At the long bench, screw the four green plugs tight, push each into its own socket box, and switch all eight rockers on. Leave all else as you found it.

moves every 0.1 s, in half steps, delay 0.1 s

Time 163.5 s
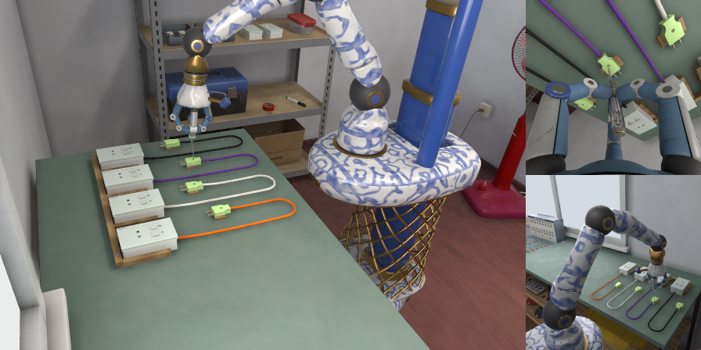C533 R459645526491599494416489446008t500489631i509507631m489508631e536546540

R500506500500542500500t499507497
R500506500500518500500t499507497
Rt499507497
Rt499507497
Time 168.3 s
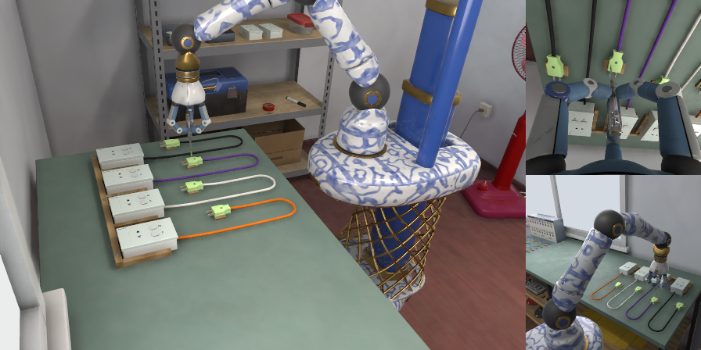C533 R458644527500600496509495400008t500489631i509506631m489507631e530550547

R500500500
R503500499500502500500
R508500494499512502500
R515500493497520503500
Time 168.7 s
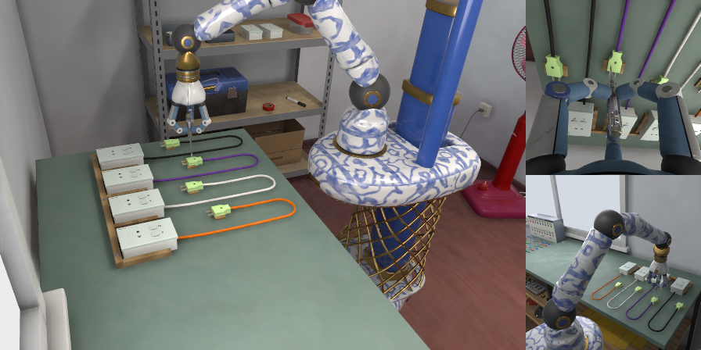C533 R458644527500600495507495400008t500489631i509506631m489507631e531549547

R513502494497516501500
hold
hold
hold
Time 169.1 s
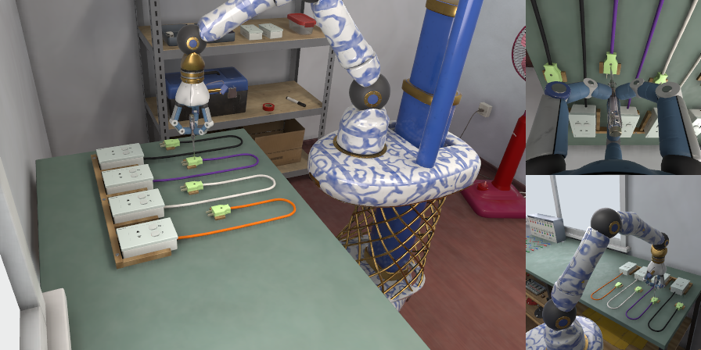C533 R460644526499600494498494400008t500489631i509506631m489507631e533548546

R502502501t499512492m523489479
R500504500
R500506500
R500508500
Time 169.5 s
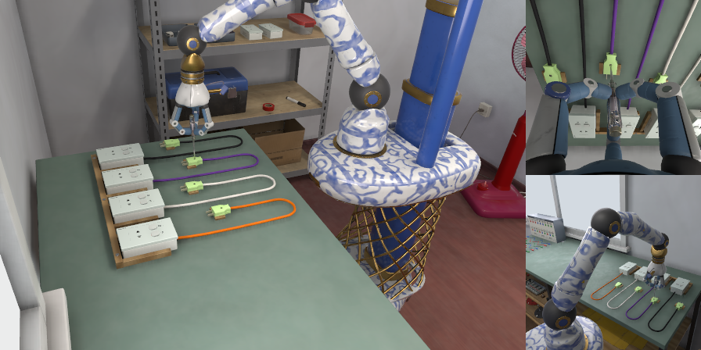C533 R460645526499600494498494400008t500489631i509506631m489507631e532548546

hold
hold
hold
R500504500500526500500
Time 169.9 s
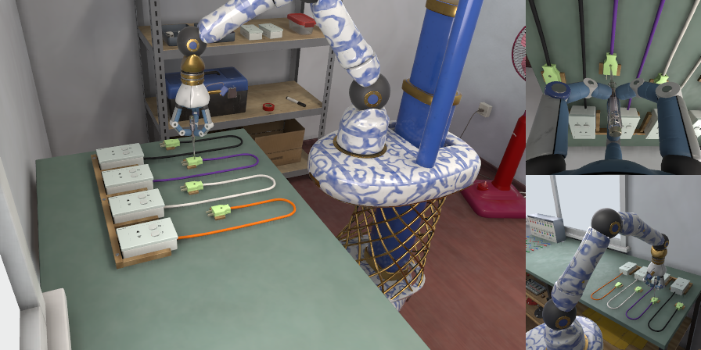C533 R460645526499600494498494400008t500489631i509506631m489507631e532548546

R500504500500552500500
R500504500500564500500
R500504500500564500500
R500504500500566500500
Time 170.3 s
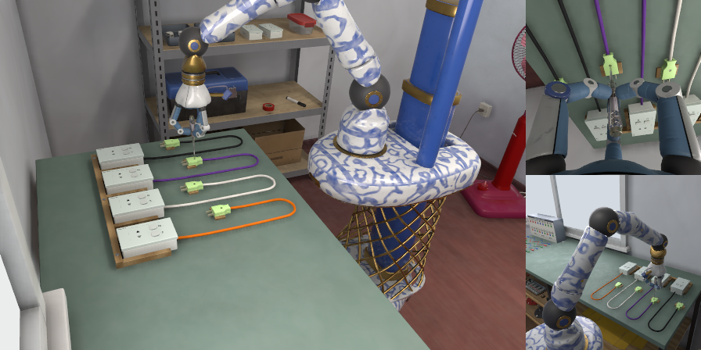C533 R460645526496600494459493409008t500489631i510506631m489507631e534547544

R500504500500562500500
R499504502500540500500
hold
hold
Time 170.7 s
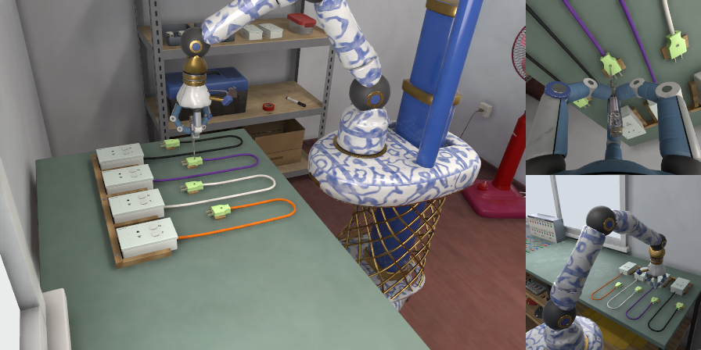C533 R460645526495600496435493424008t500489631i510506631m489507631e534547542

hold
R502504501500528500500
R502504501500556500500
R500504500502570501500
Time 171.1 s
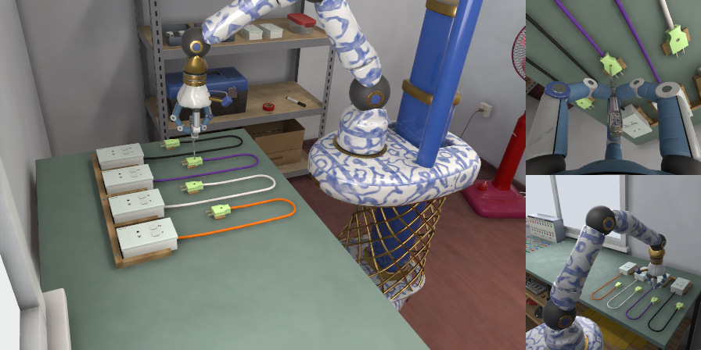C533 R460645526494600497422493438008t500489631i510506631m489507631e535547540

R498504499502572501500
R500504500500570500500t499511493i479491482m524489478
R500504500500566500500
R500504500500544500500
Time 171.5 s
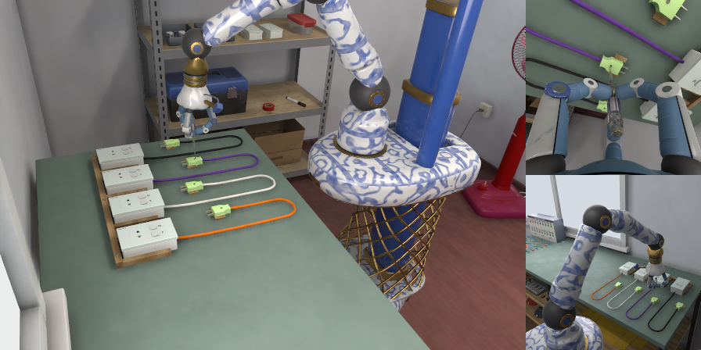C533 R460645526493600500403494477008t500489631i510506631m489507631e536547537

hold
R499504502m522489480
hold
Rm523489479
R500494500
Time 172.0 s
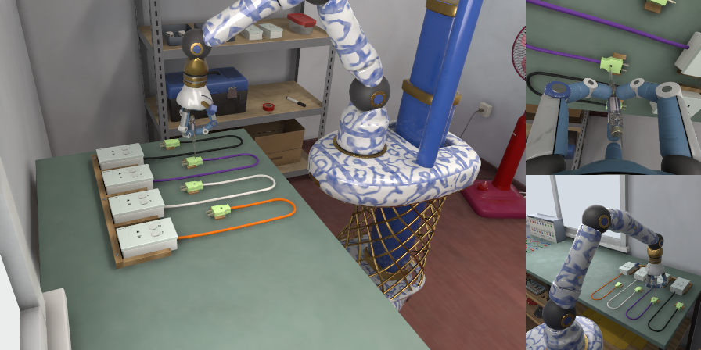C533 R460645526493600501401494490008t500489631i509507631m489507631e536547536

R500488500500494500500
R497486501500458500500m524489478
R497492503500420500500
R497496503500400500500
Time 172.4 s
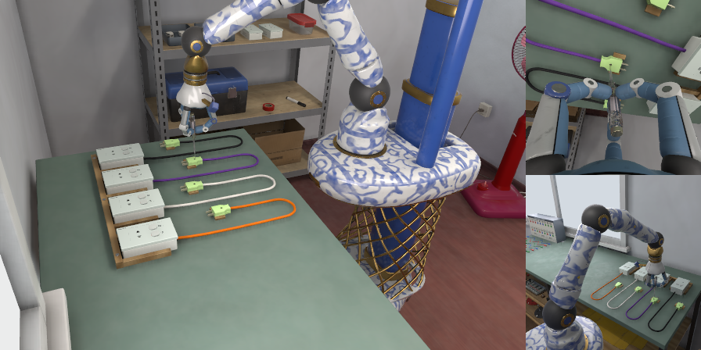C533 R460643526493600500405493470008t500489631i509506631m489507631e536546538

R497498503501396498500
R494500504501394498500
R492502506498394499500
R494502504498396499500
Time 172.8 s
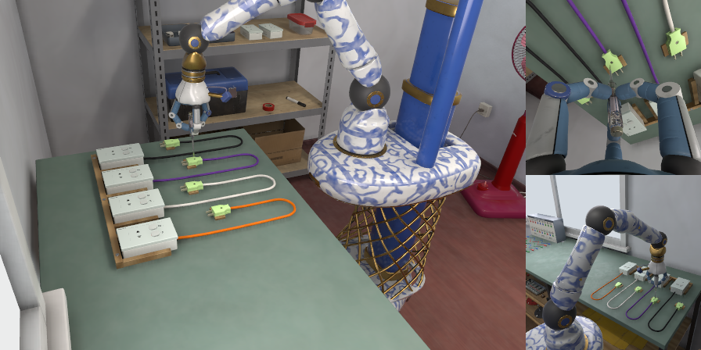C533 R459643527495600496443494418008t500489631i509506631m489507631e534547542

R497504503500402500500
R497502501500438500500
R500502500500476500500
R501500498500496500500t499510494m523489478
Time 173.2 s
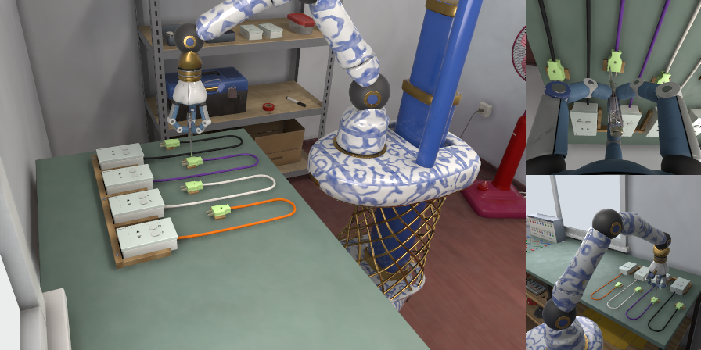C533 R458644528499600493504493400008t500489631i509506631m489507631e531549547

R500500500
R502500501500498500500
R508500496499484497500
R514500490497472497500
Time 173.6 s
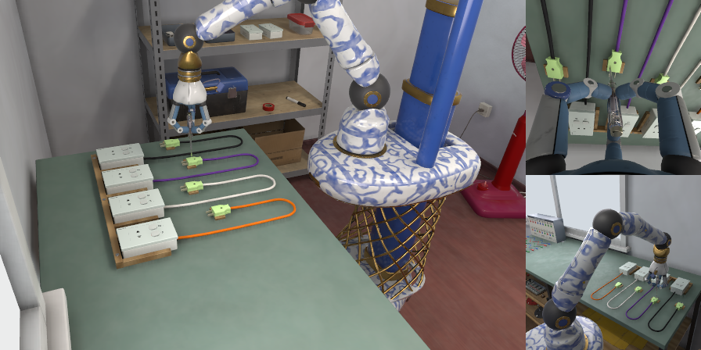C533 R459644527499600493507493400008t500489631i509506631m489507631e531549547

R511502493499478497500
R506502496
hold
hold
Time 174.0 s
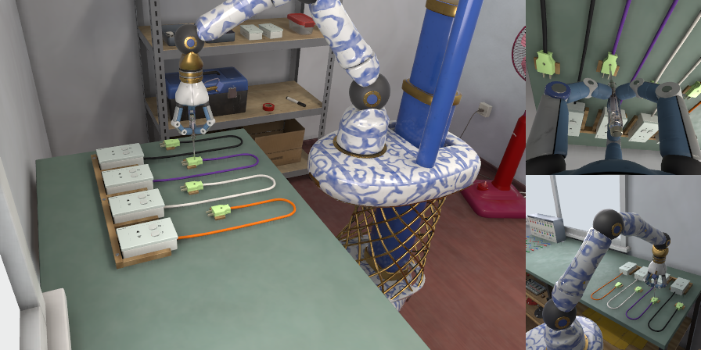C533 R460644526502600493519493402008t500489631i509506631m489507631e531549548

hold
R499502502
R499504502t499510494m524489477
R500506500
R500508500
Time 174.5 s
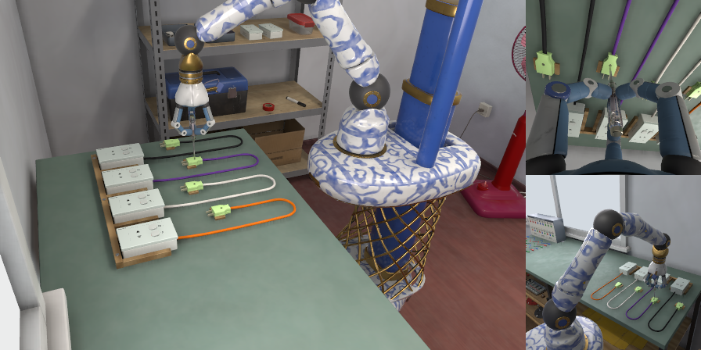C533 R460645526502600493519493402008t500489631i509506631m489507631e531549548

R500506500
Rm523489478
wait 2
R500506500500528500500t499517488i473487470m530484463
R500508500500550500500t499521484i470485463m532483456
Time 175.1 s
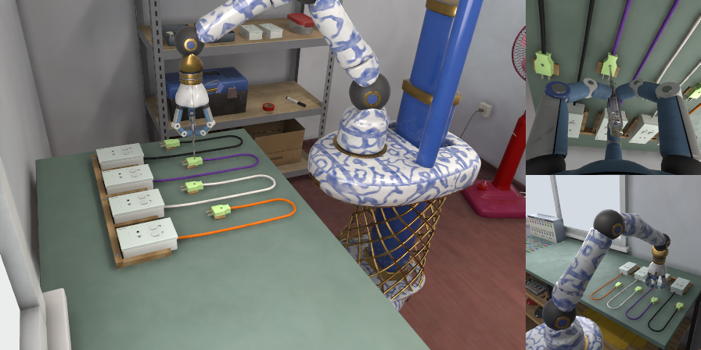C533 R460645526502600493519493402008t500489631i509506631m489507631e531549548

R500508500500540500500t499521484i470485462m532482455
Rt499521484
Rt499521484
Rt499521484m532482456
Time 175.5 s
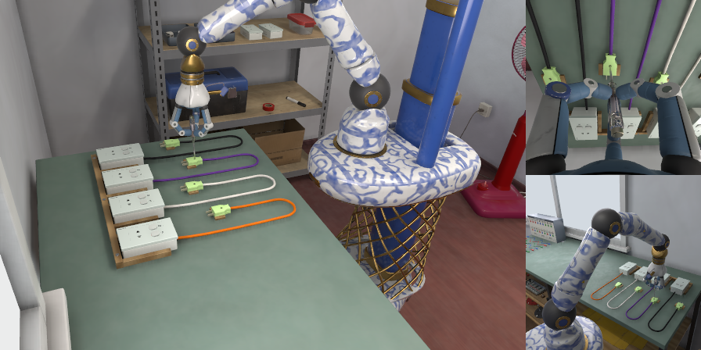C533 R460646526500600493495493400008t500489631i510507631m489508631e532548546

R500506500500504500500
R500506500500522500500
R500506500500538500500
R500506500500530500500t499521484m533482455
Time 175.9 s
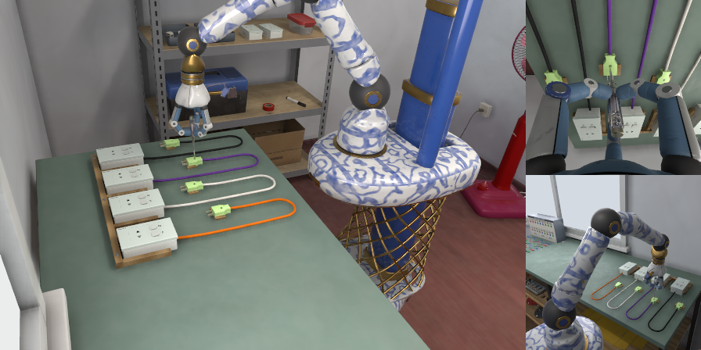C533 R460646526499600493485493401008t500489631i509507631m489508631e532548546

hold
hold
R500508500498522499500t499520484m532482456
R500508500498540499500
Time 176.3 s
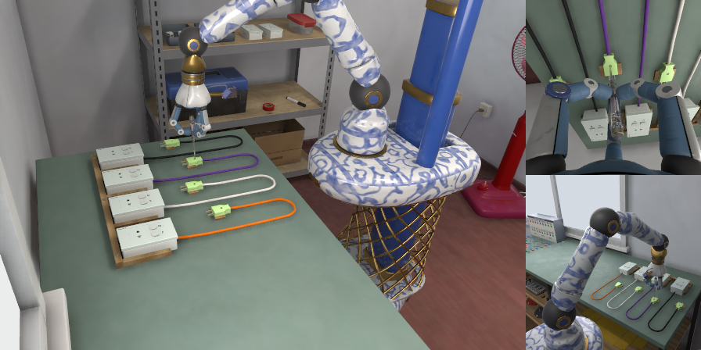C533 R460646526498600493471492405008t500489631i510507631m489508631e533548545

R500506500500532500500
hold
hold
hold
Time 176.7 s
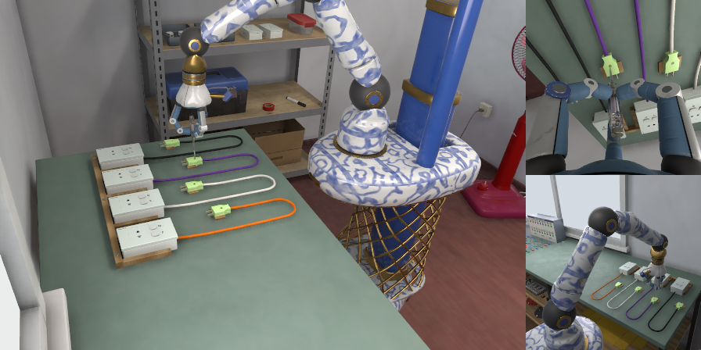C533 R460646526497600493458492410008t500489631i509507631m489508631e534547544

R500506500500522500500t499520485m532482455
R500506500500540500500
R500506500500532500500t499520485m532482457
Rt499520485m533482454
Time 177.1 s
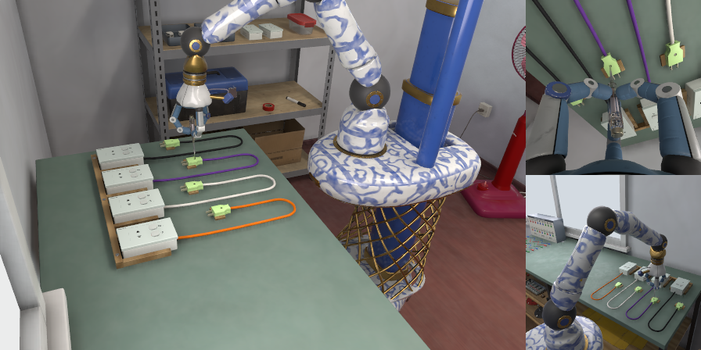C533 R460646526495600494442492419008t500489631i509507631m489508631e534547543

Rt499520485m532482455
hold
R500506500500504500500
R500506500500520500500
R498506499500538500500
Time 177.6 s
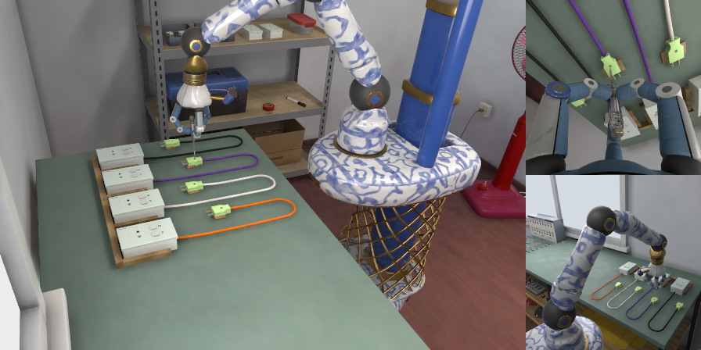C533 R460646526495600494440492421008t500489631i509507631m489508631e535547542

R498506499500546500500
R498506499500546500500
R500506500500530500500t499520486m533482454
hold
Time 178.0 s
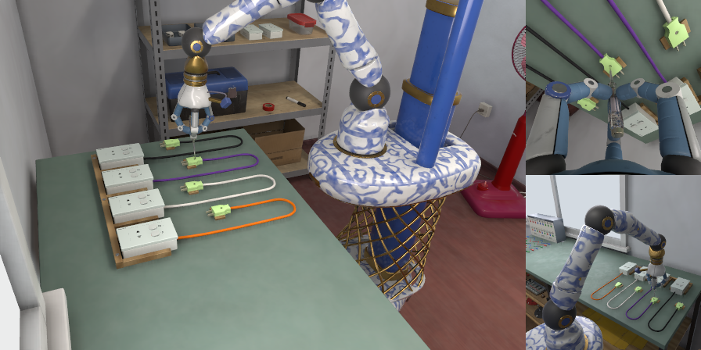C533 R460646526494600496421492440008t500489631i509507631m489508631e535547540

Rt499520486i470485462m532482457
hold
R499506497498504499500
R499506497498520499500
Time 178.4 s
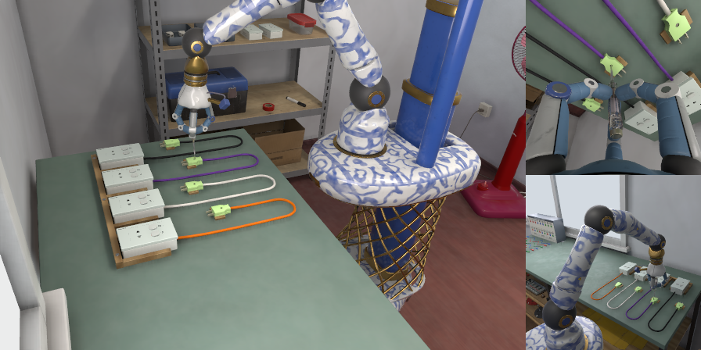C533 R460646527494600496417493445007t500490631i509507631m489508631e535547540

R501506498497538501500
R501506498499548502500
R501506498500546500500
R499506497500530500500
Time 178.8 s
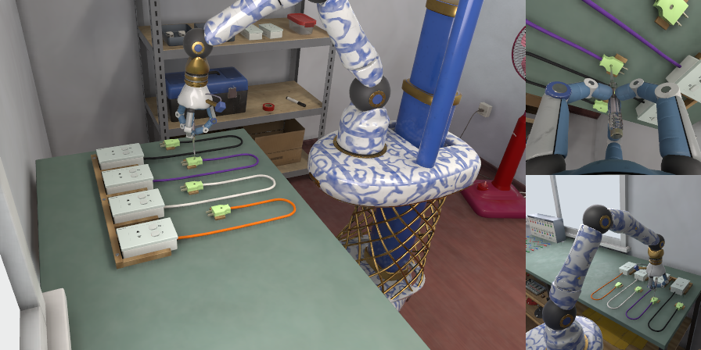C533 R460646527492600499405492471007t500490631i509507631m489508631e536546537

Rt499519486
hold
Rt499519486m532482456
R499506497498504499500t499519486
R499506497498520499500t499519487
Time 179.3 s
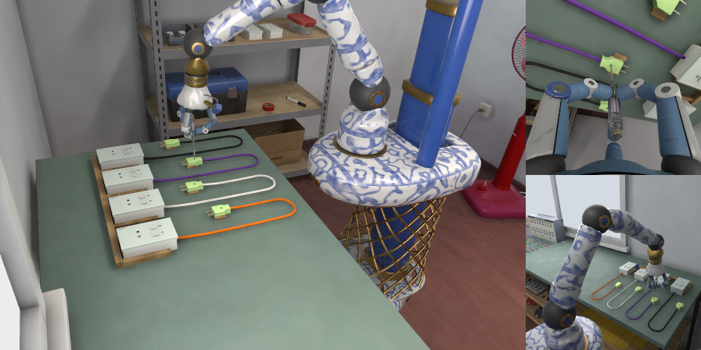C533 R460646527492600499403492476007t500490630i509507631m489508631e536546537

R499506497497536501500
R501506498499546502500
R501506498500546500500
R499506497500530500500
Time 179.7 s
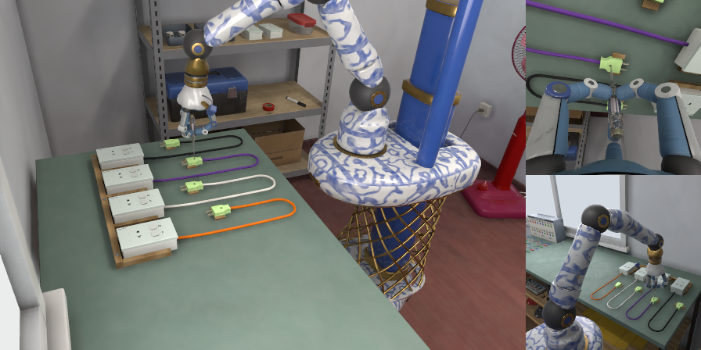C533 R460646527492600501400492501007t500490631i509507631m489508631e536547534

hold
hold
hold
R498506499497520501500
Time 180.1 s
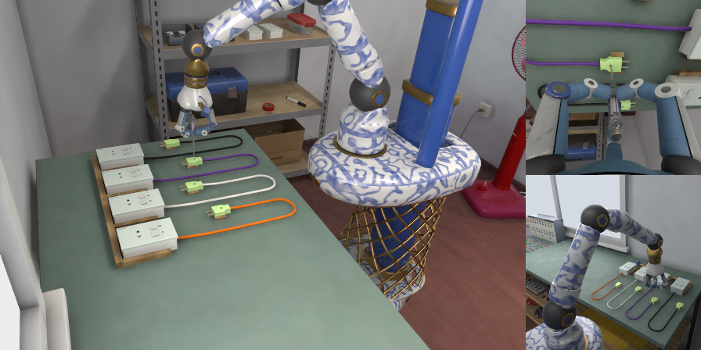C533 R460646526492600502401492510007t500490631i509507631m489508631e536547534

R498506499497538501500
R499506497499548502500
R499506497500546500500
R498506499500530500500
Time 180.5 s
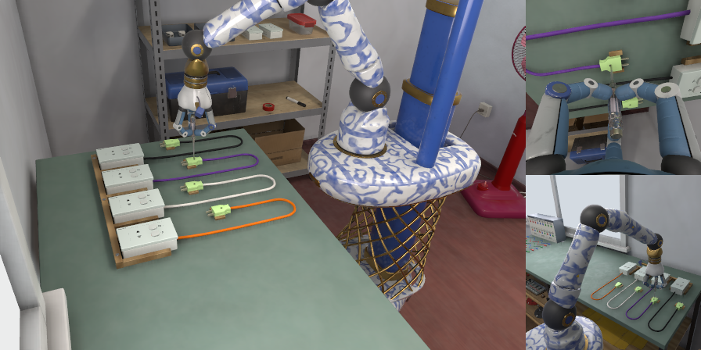C533 R460646526493600503405492532007t500490631i509507631m489508631e536547532

Rt499519487i470485463
Rt499519487
Rt499519487
R498506499499504502500t499519487
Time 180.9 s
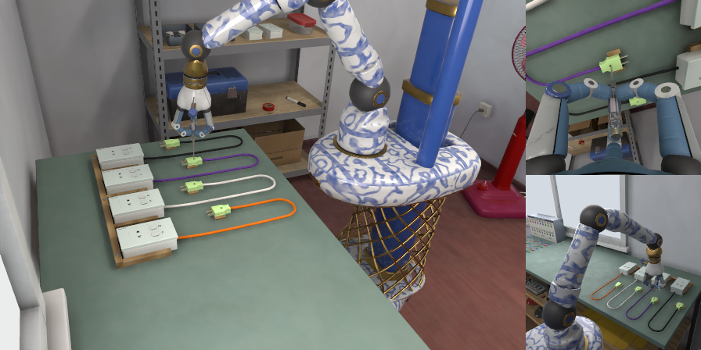C533 R460646526493600504410492544007t500490631i509507631m489508631e536547531

R498506499499520502500t499519487
R498506499499536502500t499519487
R498506499500546500500t499519487i470486463m531481455
R498506499500546500500t499519487
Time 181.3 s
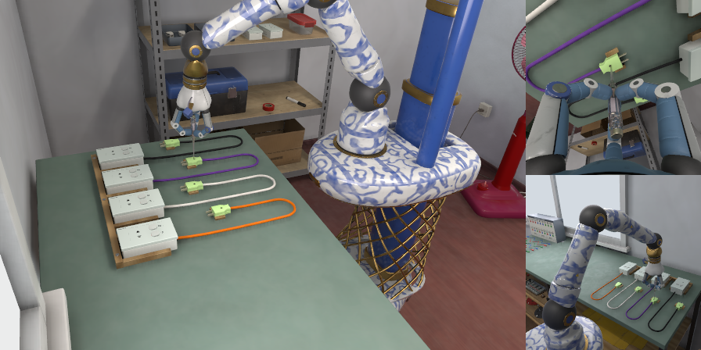C533 R460646526494600505422492562007t500490631i509507631m489508631e536548529

R498506499499530502500t499519487
R498506499499512502500t499519487m531482456
Rt499519487
Rt499519488
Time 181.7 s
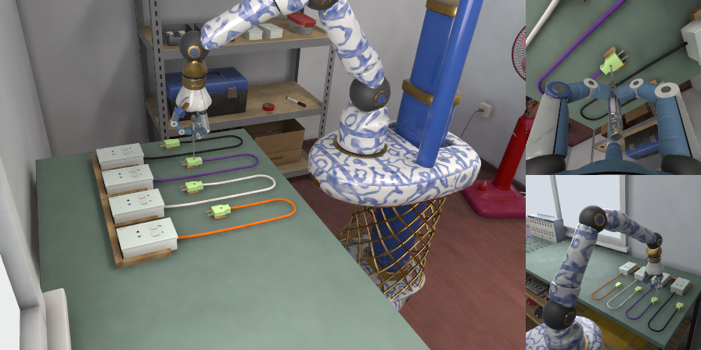C533 R460646526495600506431492572007t500490631i509507631m489508631e536548528

R497506501499504502500t499519488
R497506501499520502500t499519487m531481455
R498506499500536500500t499519487
R498506499502546501500t499519488
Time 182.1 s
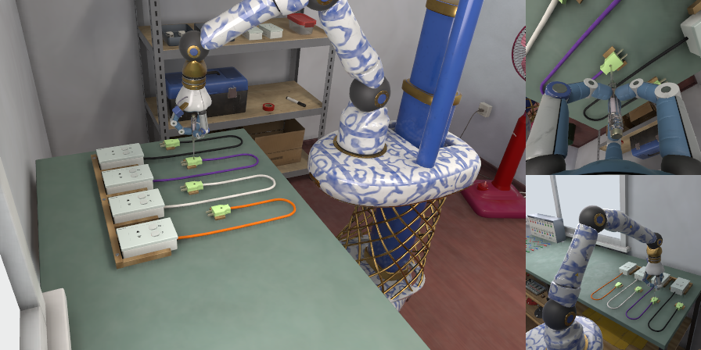C533 R460646526496600506441493580007t500489631i509507631m489508631e536549527

R498506499501546503500t499519488m531482456
R497506501499530502500t499519488m531481455
R497506501499512502500t499519488
Rt499519488
